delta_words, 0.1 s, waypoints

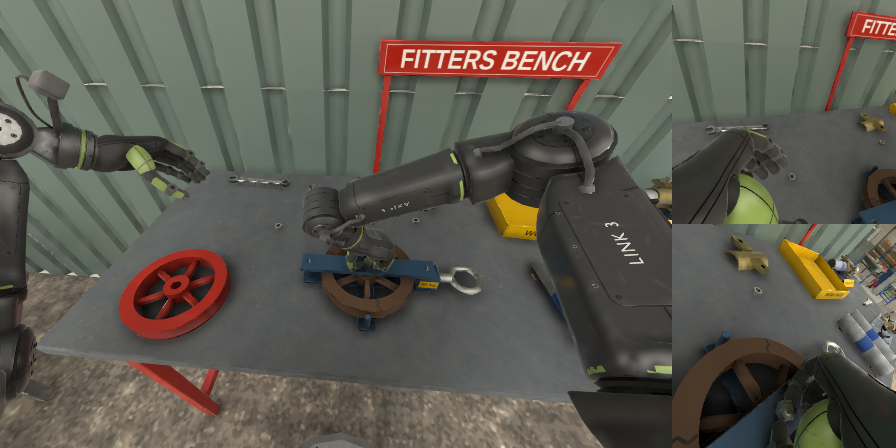R 72 440 348, 0 100 -1, 93 1 37, 12, tips 17 28 106, 18 65 107, 7 44 66, -10 41 58, -22 41 52. L -271 252 399, 68 74 -5, -7 0 -100, 58, tips 15 -10 124, 21 -83 125, 4 -83 125, -12 -84 122, -27 -86 109. Base. Head -7 42. Camera 494, 0 67 74, 100 0 0

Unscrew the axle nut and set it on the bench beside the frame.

R left 1 cw 50 tipright 1 close 1t500500500i500500500m500500507r500499506l501499504 L right 1 close 1t500500500i500500500m500500500r500500500 B500500500 E504502
